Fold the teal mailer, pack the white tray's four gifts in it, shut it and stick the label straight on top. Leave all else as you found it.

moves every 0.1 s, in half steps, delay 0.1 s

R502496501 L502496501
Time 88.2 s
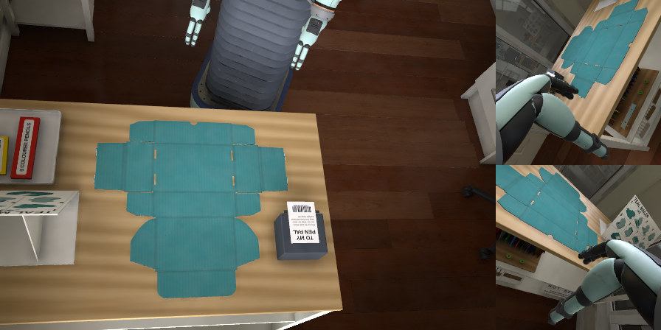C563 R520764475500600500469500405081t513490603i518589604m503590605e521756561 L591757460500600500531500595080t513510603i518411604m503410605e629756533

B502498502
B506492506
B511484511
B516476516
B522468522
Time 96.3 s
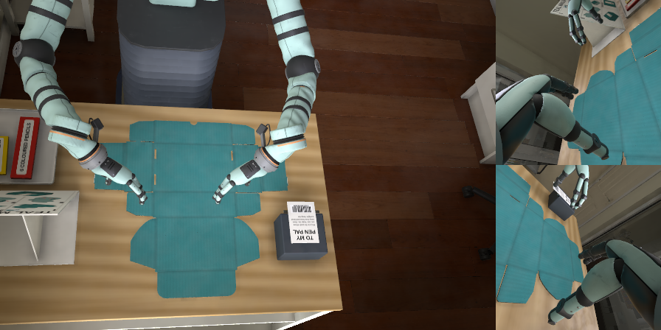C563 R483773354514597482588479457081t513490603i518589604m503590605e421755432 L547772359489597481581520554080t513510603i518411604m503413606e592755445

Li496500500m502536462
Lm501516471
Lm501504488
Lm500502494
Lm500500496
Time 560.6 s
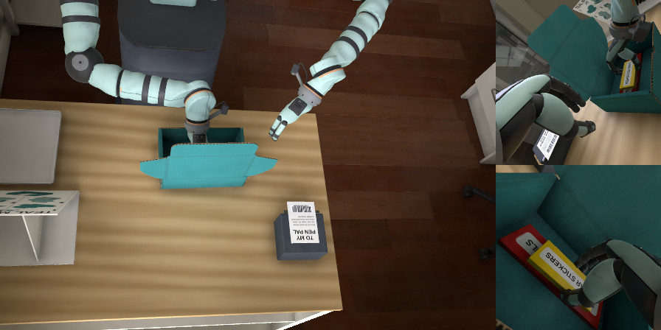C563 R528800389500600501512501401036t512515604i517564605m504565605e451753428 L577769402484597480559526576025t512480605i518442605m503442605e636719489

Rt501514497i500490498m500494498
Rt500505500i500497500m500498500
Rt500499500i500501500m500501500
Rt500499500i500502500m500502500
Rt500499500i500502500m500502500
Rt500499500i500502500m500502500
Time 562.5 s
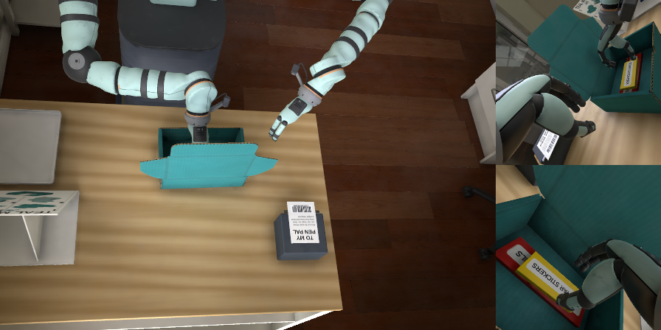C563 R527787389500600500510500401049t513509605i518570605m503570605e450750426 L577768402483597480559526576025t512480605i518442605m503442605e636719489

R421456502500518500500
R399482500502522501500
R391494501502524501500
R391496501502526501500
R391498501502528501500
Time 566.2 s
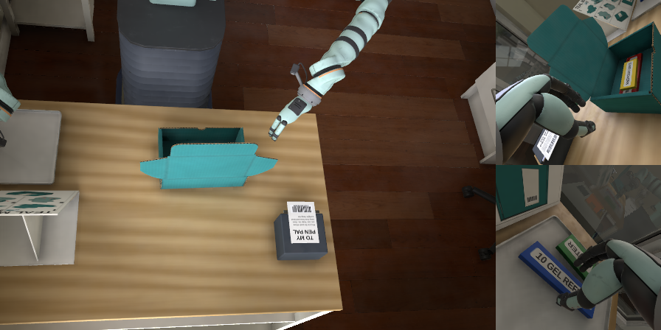C563 R386798389500600500400500492049t513509605i518570605m503570605e379737458 L576768402484597480559526576025t512480605i518442605m503442605e636719489

R500512503
R500508503
R502506501
R502506501
R499502502499500502500
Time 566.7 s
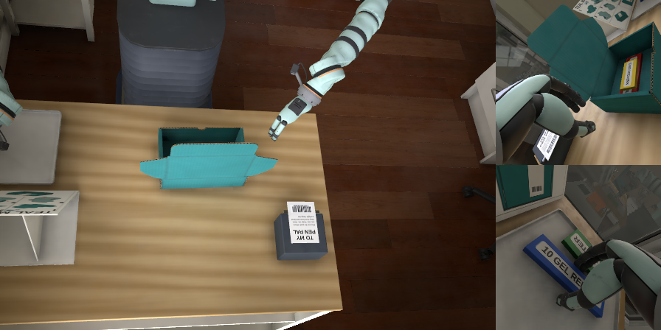C563 R386802389500600500400500492049t513509605i518570605m503570605e380740458 L576768402484597480559526576025t512480605i518442605m503442605e636719489

R499498502
hold
hold
Rt500506500i500495500m500494500
Rt500512500i500489500m500489500
Rt500512500i500488500m500488500
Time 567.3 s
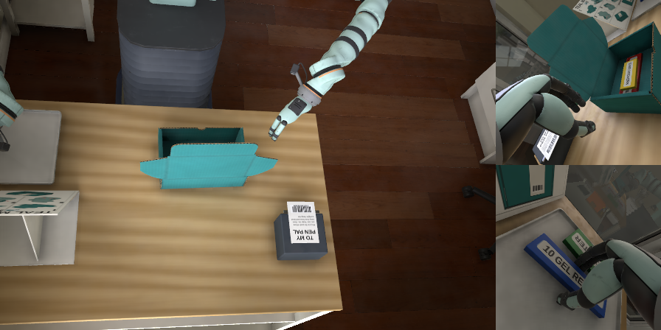C563 R385803389500600500400500492039t513514605i518565606m503565605e380740458 L576768402484597480559526576025t512480605i518442605m503442605e636719489

Rt500503500i500498500m500499500
Rt501509498i500495499m500498499
Rt501517495i500491497m500496498
R503482503t501518495i500489497m500494498
R506456502500498500500t501519495i499487497m500492498
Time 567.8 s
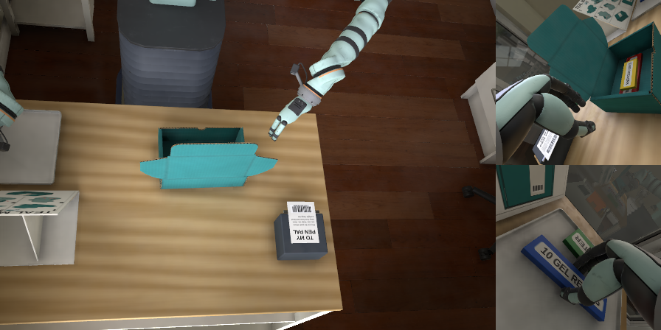C563 R386801389500600500400500492031t513518604i518561605m503562605e380739458 L576768402484597480559526576025t512480605i518442605m503442605e636720489

R526440500500488500500
R558442501500476500500
R580448501500468500500
R588450500500466500500
R591456500501464498500
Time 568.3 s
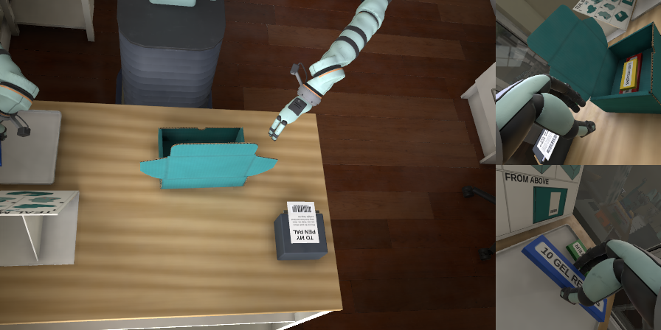C563 R399788389499600499404499472030t513518604i517561605m503561605e379734457 L576768402484597480559526576025t512480605i518442605m503442605e636719489

R594462499501464498500
R598470500501464498500
R601478500500464500500
R604486500500466500500
R605492501501466498500e546530460
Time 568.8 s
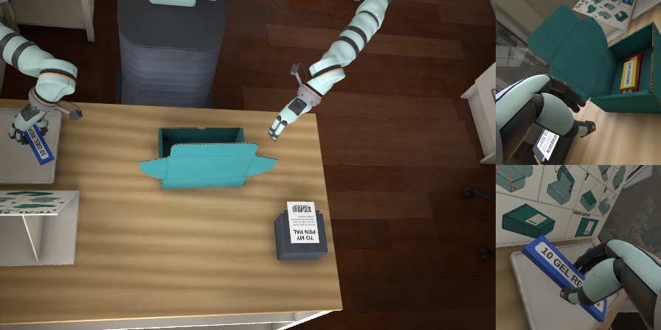C563 R426780389499600500419499441030t513518604i517561605m503561605e385735449 L576768402484597480559526576025t512480605i518442605m503442605e636719489

R605492501501466498500
R602492501498466499500
R602492501498466499500
R602492501501466498500
R602492501501466498500
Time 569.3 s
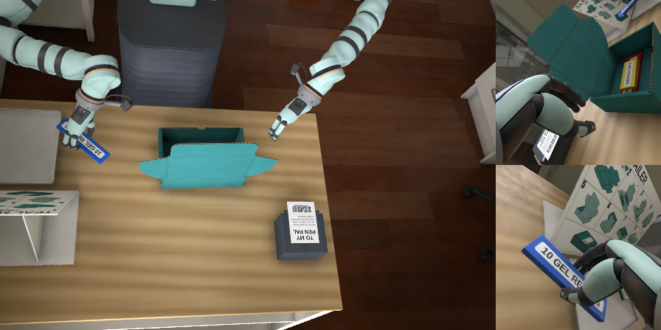C563 R456779389499600500442500418030t513518604i517561605m503561605e399741437 L577768402484597480559526576025t512480605i518442605m503442605e636719489

R604492503498466499500e568526471
R604492503498466499500
R603494504500468497500
R603496507500470497500
R602500509498472499500
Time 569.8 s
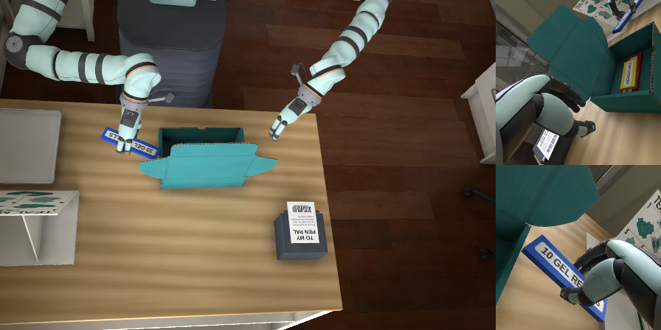C563 R485778389500600500471500404030t513518604i517561605m503561605e418746429 L577768402484597480559526576025t512480605i518442605m503442605e636719489

R600500510498472499500
R600500510500474497500
R600500510500474497500
R602500511500472497500
R595508508500474497500
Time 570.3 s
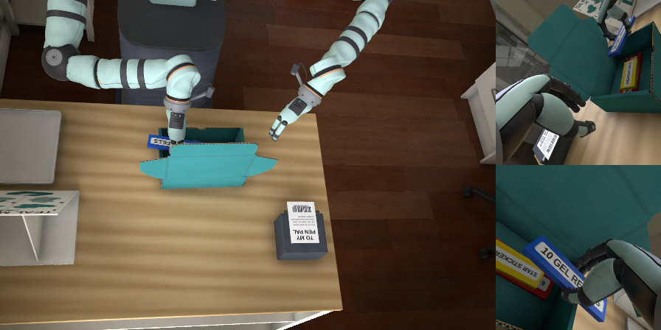C563 R514779391499600500497500400030t513518604i517561605m503561605e439748425 L577769402484597480559526576025t512480605i518442605m503442605e636719489

R583524503498478499500
R558544496498484499500
R525566489
R502568488
R495550493
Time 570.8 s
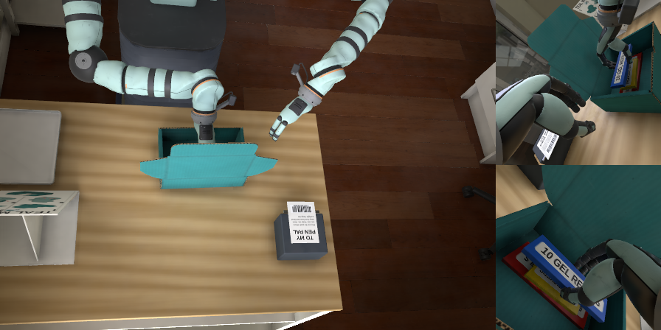C563 R531791390499600500511500401030t513518604i517561605m503561605e454749426 L577769402484597480559526576025t512480605i518442605m503442605e636719489

R494526498
R496510502
hold
hold
R497496500
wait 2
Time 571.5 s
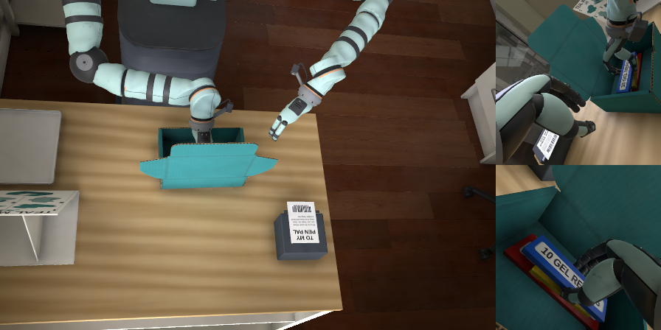C563 R531797390500600500511500401030t513518604i517561605m503561605e454752428 L577769402484597480559526576025t512480605i518442605m503442605e636719489

R496496502
Rt500518495m501493498
R496496502
hold
hold
Rt501514497i500491498m500495499
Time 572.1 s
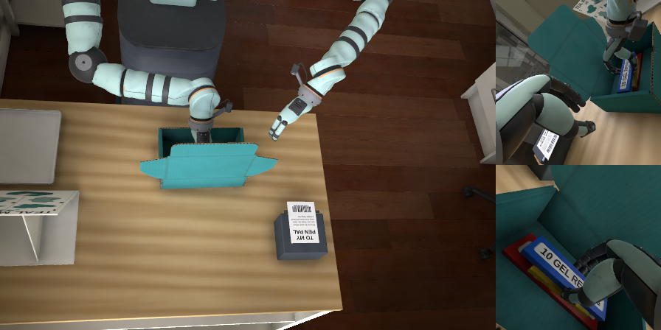C563 R530797389500600500511500401030t512518604i517561605m504561605e453752428 L577769402484597480559526576025t512480605i518442605m503442605e636719489

Rt500505500i500497500m500498500
R499494502t500499500i500501500m500501500
Rt500499500i500501500m500501500
Rt500499500i500502500m500502500
Rt500498500i500502500m500502500
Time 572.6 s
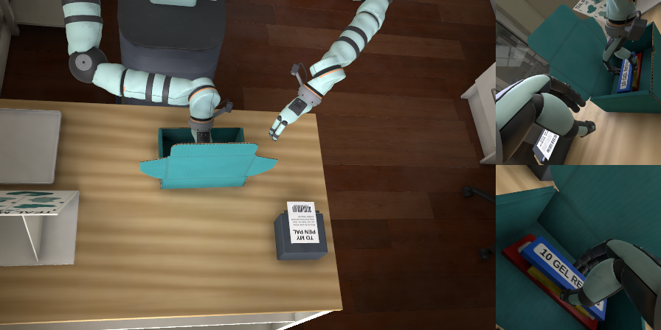C563 R530797389500600500511500401034t512515604i517562605m503563605e454752428 L577769402484597480559526576025t512480605i518442605m503442605e636719489

Rt500495500i500505500m500505500
Rt501490500i500511500m500510500
Rt501486500i500514500m500514500
Ri500511500
hold
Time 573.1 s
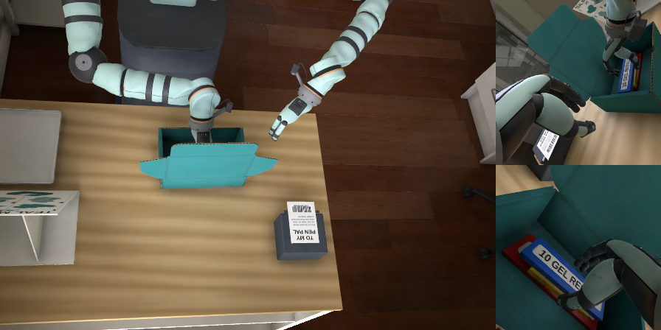C563 R530797389500600500511500401055t512506605i518573606m503573606e454752428 L577769402484597480559526576025t512480605i518442605m503442605e636719489

hold
hold
hold
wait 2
R497488503
R497452503e499478489
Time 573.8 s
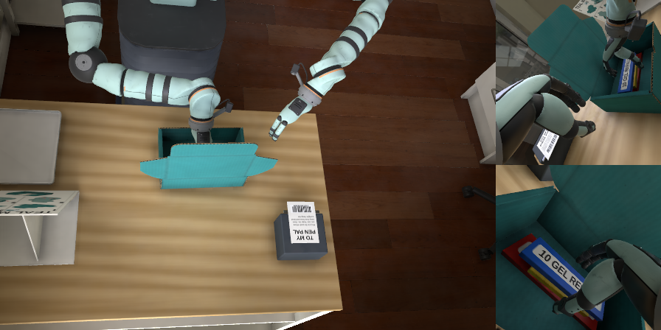C563 R530796389500600500511500401067t512499604i518579606m503579606e454752428 L577769402484597480559526576025t512480605i518442605m503442605e636719489

R492420501e495466481
R466424500500508500500e476474485
R435444501500514500500
R409468500500520500500
R396488500502522501500
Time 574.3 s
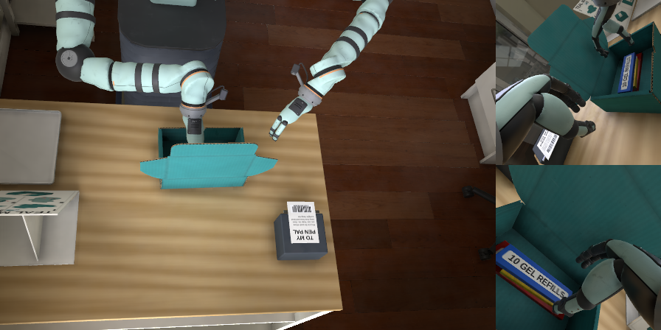C563 R520780389501600499504499400067t513499604i518579606m503579606e447747424 L577769402483597480559526576025t512480605i518442605m503442605e636719489

R392496499502524501500
R391498501502524501500e420502512
R391498501502526501500
R392498499502526501500
R391502501502530501500
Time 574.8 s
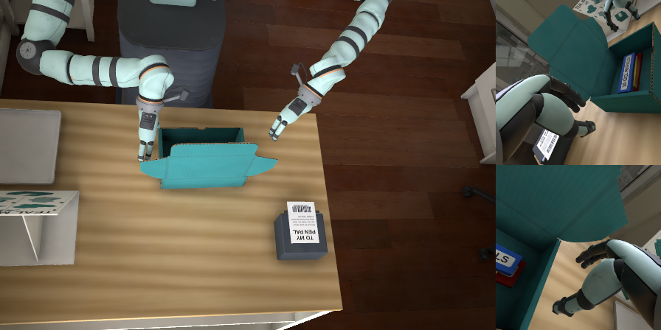C563 R488780389501600500479500402067t513499604i518579606m503579606e421748429 L577768402483597480559526576025t512480605i518442605m503442605e636719489

R391504501502532501500
R392506502500534503500
R392506502499536502500
R391506501500534500500
R392506502502534501500
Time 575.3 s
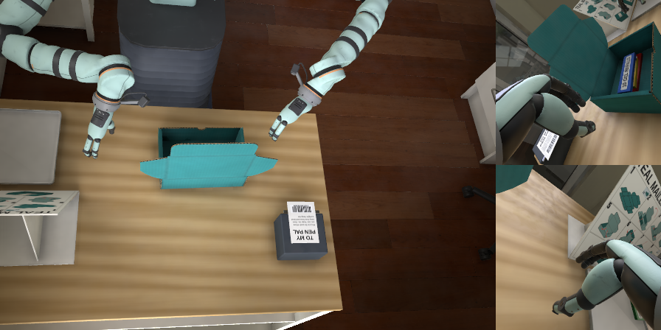C563 R462781388501600499452500412067t513499604i518579606m503579606e405746435 L577769402483597480559526576025t512480605i518442605m503442605e636719489

R392506502502536501500
R392504502502536501500
R392504502499534502500
R393504500499534502500
R393504500502534501500
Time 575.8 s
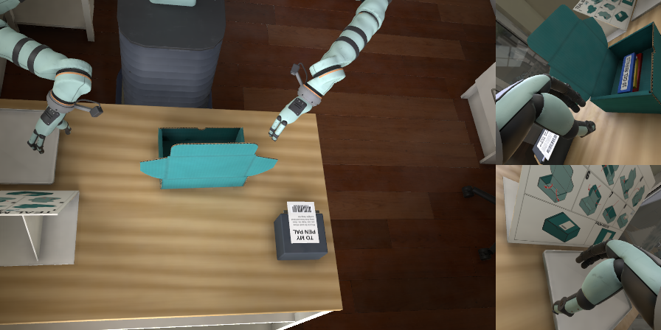C563 R432783388501600499426500432067t513499604i518579606m503579606e389740446 L576768402483597480559526576025t512480605i518442605m503442605e636719489

R395504502502534501500
R395504502499534502500
R395504502499534502500
R395506502500532500500
R395508502500532500500
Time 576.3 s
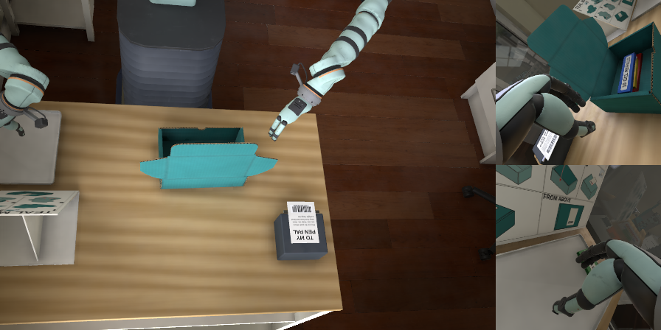C563 R403785388501600500408500460067t513499604i518579606m503579606e379734456 L576768402484597480559526576025t512480605i518442605m503442605e636719489

R398514501499532502500
R401522501499532502500
R401530501500530503500
R408530502500526503500
R445520504499516502500
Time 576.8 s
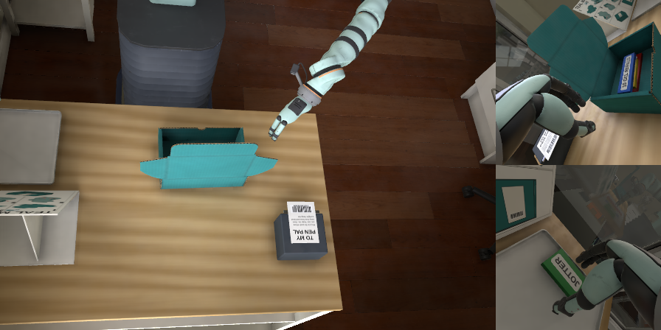C563 R374792388500600500401500489067t513499604i518579606m503579606e376732461 L576768402484597480559526576025t512480605i518442605m503442605e636719489

hold
R502496501
hold
hold
hold
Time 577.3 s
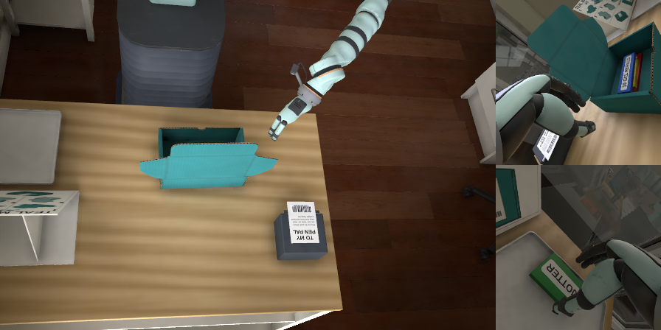C563 R370793388500600500400500494067t513499604i518579606m503579606e376733461 L576768402484597480559526576025t512480605i518442605m503442605e636719489

R502498501
R503498503
R503498503
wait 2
R494514501500506500500
R489532501501512498500
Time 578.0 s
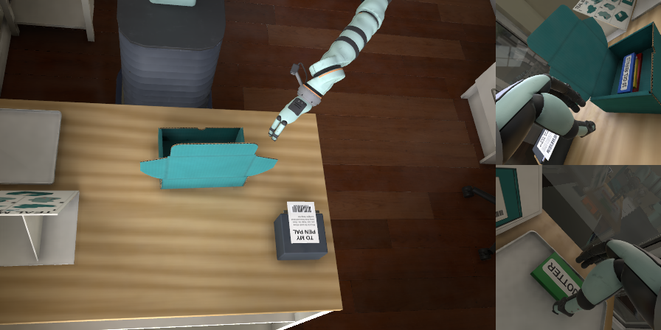C563 R370794388500600500400500494067t513499604i518579606m503579606e377733461 L576768402484597480559526576025t512480605i518442605m503442605e636719489

R492528501501510498500
R497516500
R500508503
R500504503
R500500503
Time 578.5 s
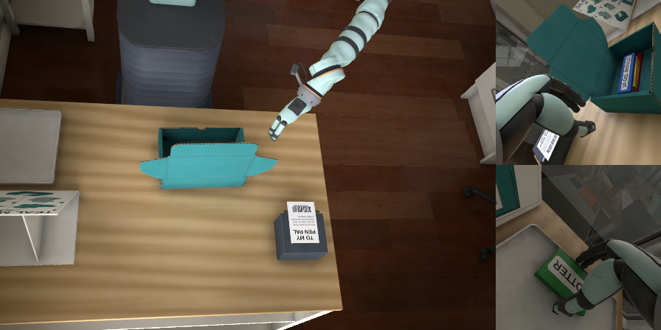C563 R368800387501600500400501500067t513499604i518579606m503579605e379737459 L576768402484597480559526576025t512480605i518442605m503442605e636719489

hold
hold
R500496503
hold
R504496501
R512496502
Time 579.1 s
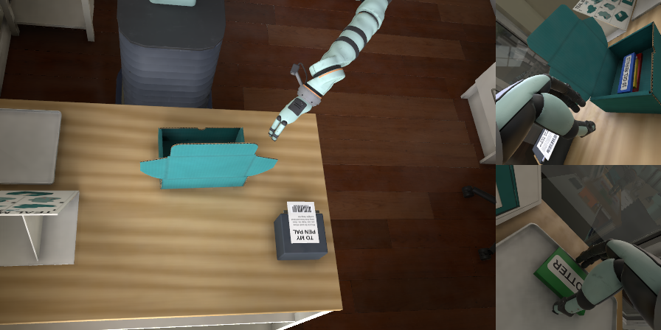C563 R368800388500600500400500500067t513499604i518579606m504579605e379737459 L576768402484597480559526576025t512480605i518442605m503442605e636719489

R514498501
R514500501
R514500501
R512500502
R504502501
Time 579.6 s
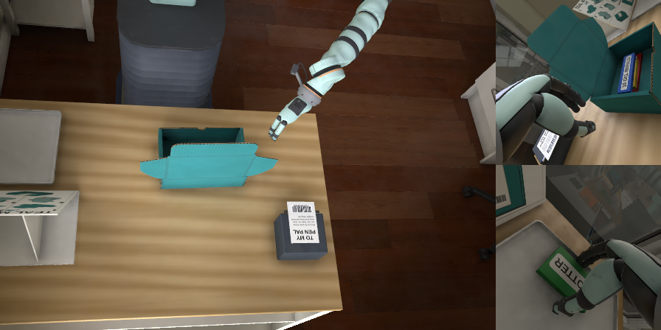C563 R372801387500600500400500500067t513499604i518579605m503579605e379738459 L576768402484597480559526576025t512480605i518442605m503442605e636719489

R499504502
R497506503
R497506503
hold
hold
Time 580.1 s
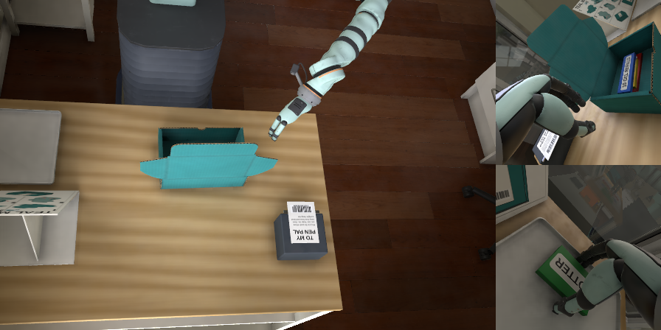C563 R372802387500600500400500500067t513499604i517579605m503579605e380739459 L576768402484597480559526576025t512480605i518442605m503442605e636719489

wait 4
R499498502
hold
hold
Rt500503500i500498500m500497500
Rt500508500i500492500m500492500
Rt500511500i500489500m500489500
Rt500505500i500498500m500498500
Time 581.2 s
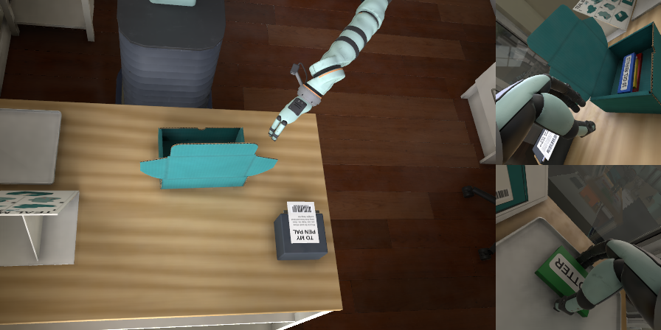C563 R372802388500600500400500500057t513504605i517574606m503574605e380739459 L576768402484597480559526576025t512480605i518442605m503442605e636719489

Rt501511500i500495500m500498500
Rt501519499i500490500m500496500
R500492503t501519498i500489499m500495499
R503470503500498500500t501519498i500487499m500492499
R513446503500494500500
R544440503500484500500
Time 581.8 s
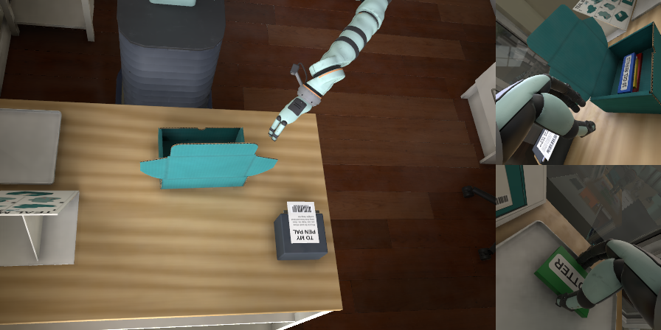C563 R373798388500600500400500498053t513508605i518573605m503573605e379738459 L576768402484597480559526576025t512480605i518442605m503442605e636719489

R576446503500474500500
R590452501500468500500
R594456499500464500500
R595460501501464498500
R597464502501466498500
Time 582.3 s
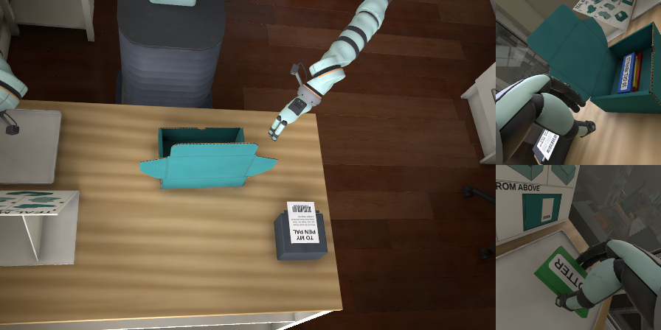C563 R394785388499600500404499471053t513507605i518573605m503573605e378732459 L576768402484597480559526576025t512480605i518442605m503442605e636719489

R600472502501466498500
R602480501501466498500
R605486501500468500500
R604492503500470500500
R602494501500470497500
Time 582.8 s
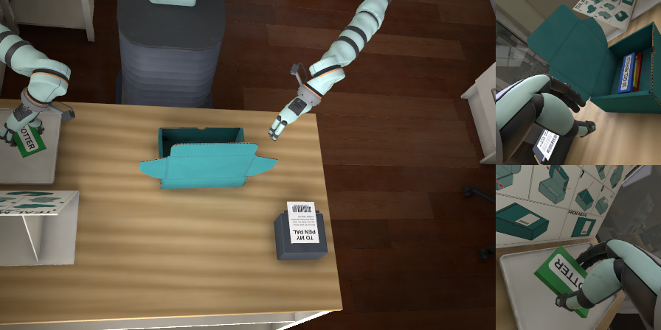C563 R422780388499600500418499443053t513507605i518573605m503573605e383735451 L576768402484597480559526576025t512480605i518442605m503442605e636719489

R602492501500468497500e546530460
R601492503500468500500e551530459
R601494503500470500500e554524459
R602492501500470497500e559522460
R601492503500468497500e562522463
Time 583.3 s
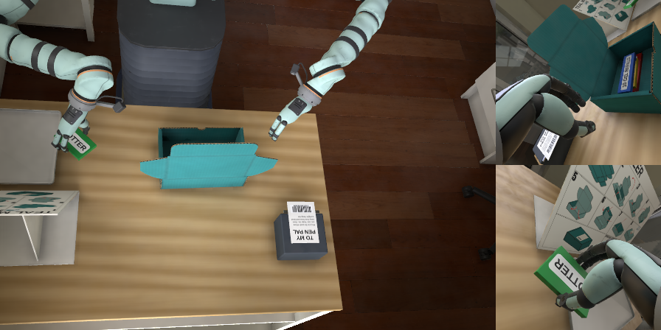C563 R451779388499600500439500421053t513507605i518573605m503573605e396741439 L577768402484597480559526576025t512480605i518442605m503442605e636719489

R601492503500470500500t500519497e565520465
R601494503500470500500
R601494506500470497500
R600496507500470497500
R600496507498470499500
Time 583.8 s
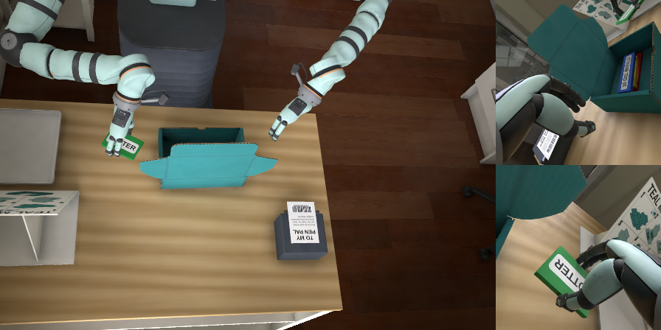C563 R480778389499600500464500407053t512507604i518573605m503573605e415746430 L577769402484597480559526576025t512480605i518442605m503442605e636719489

R599498509498472499500
R600500510500472497500
R600500510500472497500
R599500509498472499500
R598500510498472499500
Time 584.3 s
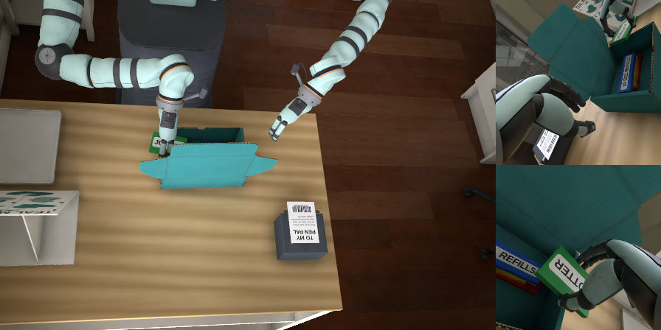C563 R509779391499600500491500400053t512507604i518573605m503573605e436748425 L577769402484597480559526576025t512480605i518442605m503442605e636719489

R595506508500474497500
R586520503500476497500
R553544495500484497500
R519564487
R502556488500498497500
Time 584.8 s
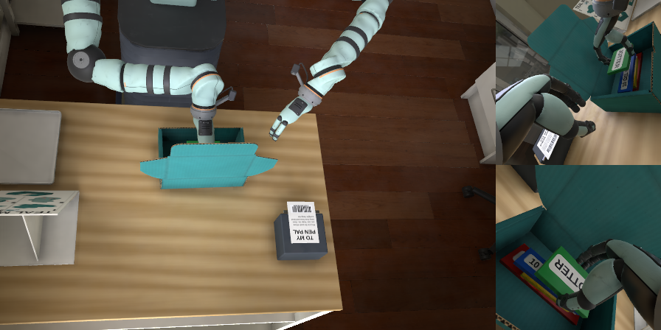C563 R530787391499600500511501401053t512507604i518573605m503573605e453748425 L577769402484597480559526576025t512480605i518442605m503442605e636719489

R497536495
R496516499
R496504502
hold
hold
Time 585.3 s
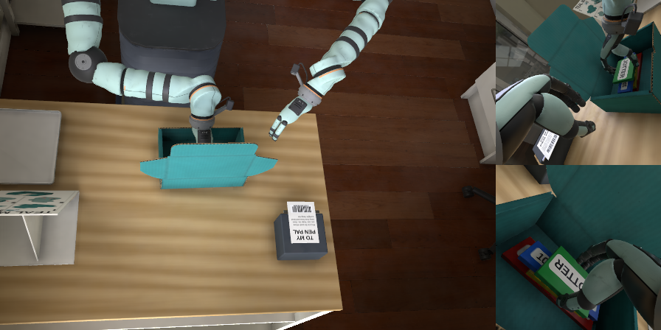C563 R530794390500600500512500401053t512507604i518573605m503573605e454751427 L577768402484597480559526576025t512480605i518442605m503442605e636719489

hold
hold
R496496502
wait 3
Rt501510500i499493500m500496500 L493476499503490497500t500502500i500497500m500498500
Rt500499500i500499500m500499500 L487454497504482495500
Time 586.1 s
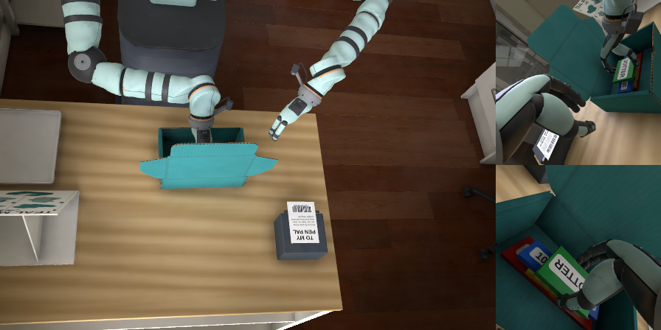C563 R530794390500600500512500401053t512507604i518573605m503573605e453751427 L577768402484597480559526576025t512480605i518442605m503442605e636719489

Ri500501500m500501500 L484444494505480497500m500498500
Rt500499500i500502500m500502500 L484444494505478497500
R499494502t500499500i500503500m500503500 L485446496504478498500
R499488502t500498500i500503500m500503500 L485446496504480498500
R497464503t500494500i500505500m500505500 L484446494505480497500
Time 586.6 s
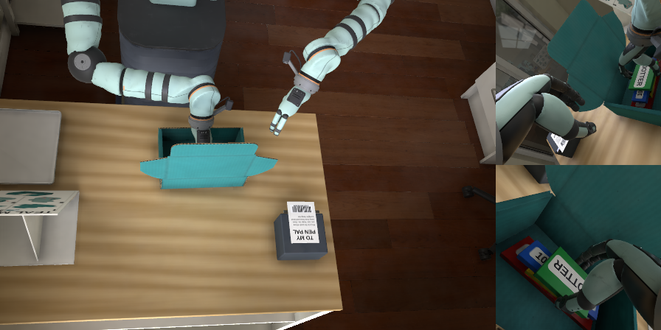C563 R530794389500600500512500401058t512504604i518575605m503575605e453751427 L573755400490598482544520587029t512482605i518439605m503439605e635714485

R493438502t500495500i500503500m500503500e496474486 L482448493505480497500
R477424499500500497500e478470482 L478450489505480497500
R456424497501500493500e455476486 L473452486505480497500
R430442497502500488500e425490493 L467454480505480497500
R409462498503500484500e402500502 L459456477506480499500
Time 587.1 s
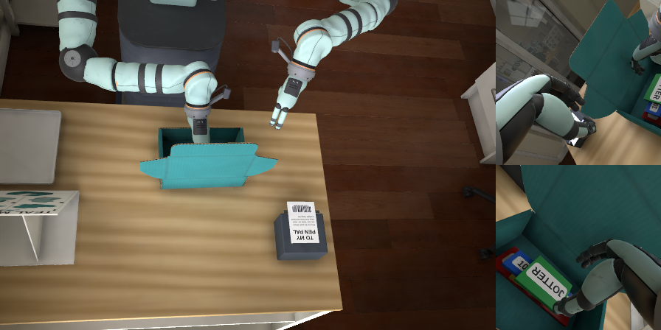C563 R525779389503600500512500401067t512499604i518579605m503579605e448746424 L569742397496599486526514595029t512482605i518439605m503439605e632712474

R400472496503500484500 L456462472506480499500
R399472494503500484500 L454466468507482498500
R400474496503502484500 L453470469507484498500
R402474497503502484500 L453472469504486498500
R403470492502500481500 L451474468504486498500
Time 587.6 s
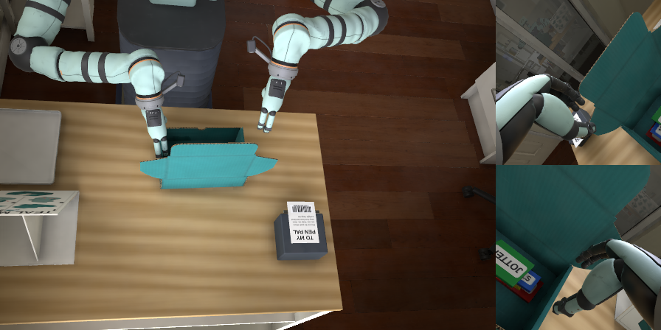C563 R500770388518598502512500401067t512499604i518579605m503579605e419746428 L557733388499600493509507599029t512482605i518439605m503439605e621709455

R407468483502500481500 L451474468506484499500
R433462458502504481500 L451474468504484501500
R464456434502508478500 L453476466503484500500
R492456421501508477500 L459488469504486498500
R509460422501508480500 L466500472503490500500
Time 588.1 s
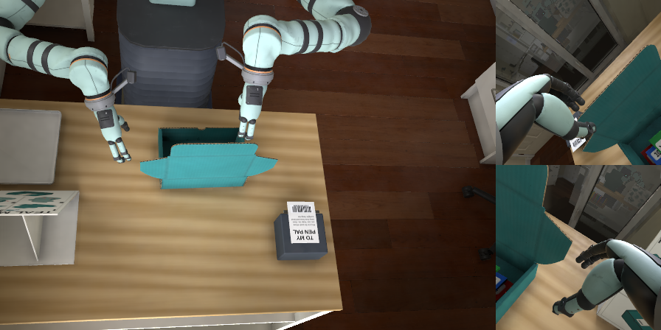C563 R480761378536593503509500400067t512499604i518579605m503579605e401742436 L544726379500600498494502600029t512482605i518439605m503439605e605703440

R511474452500506490500 L477516484502494501500
L488530493
R503494503498502499500 L493534499
L494534501
L494536498
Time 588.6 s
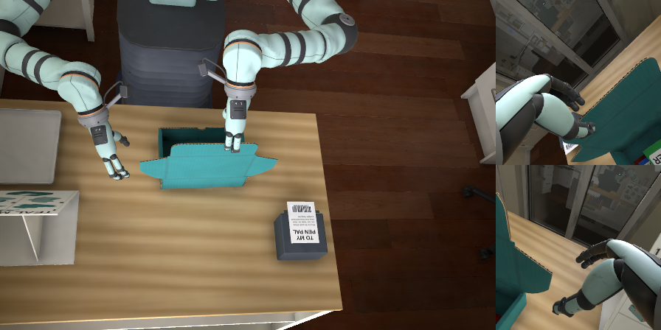C563 R482755367545589503505500400067t512499604i518579605m503579605e405741433 L538732374501600500489500599029t512482605i518439605m503439605e598705435

L495534496
L497520500
L500504503
hold
hold
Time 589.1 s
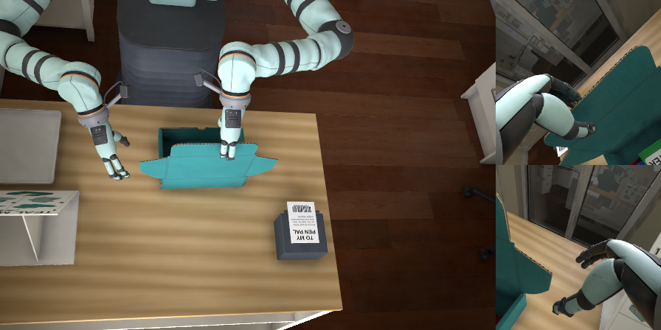C563 R482755367545589502505500400067t512499604i518579605m503579605e405741433 L537739373500600500489500599029t512482605i518439605m503439605e597709435

hold
hold
R503498503
L503496503
hold
hold
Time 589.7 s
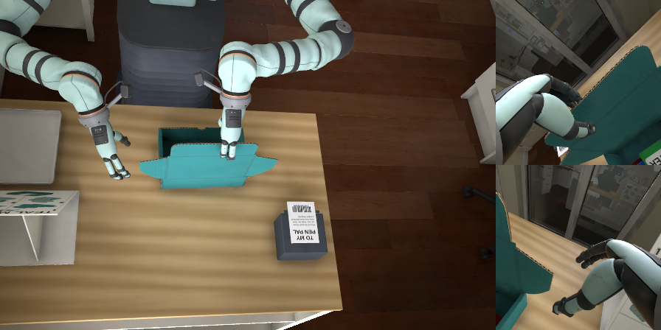C563 R482755367545589502505500400067t512499604i518579605m503579605e405741433 L537739373500600500489500599029t512482605i518439605m503439605e598709435

hold
Lt500494500i500504500m500505500
hold
Lt500494500i500504500m500505500
Lt500495500i500504500m500505500
Lt500495500i500504500m500505500
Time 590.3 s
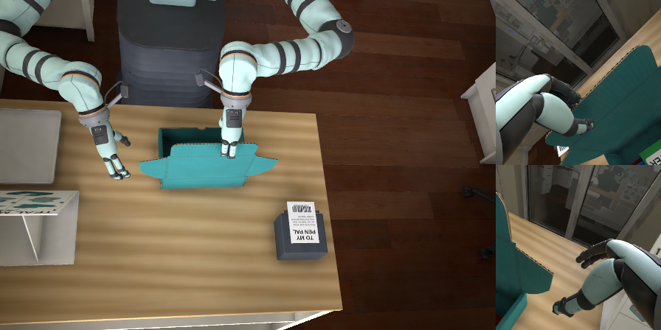C563 R482755367545589502505500400067t512499604i518579605m503579605e405741433 L537739373500600500489500599019t512476605i518443605m503445605e598709435

Lt500495500i500504500m500505500
Lt500495500i500504500m500505500
Lt500495500i500504500m500505500
Lt500495500i500504500m500505500
Lt500494500i500504501m500506500
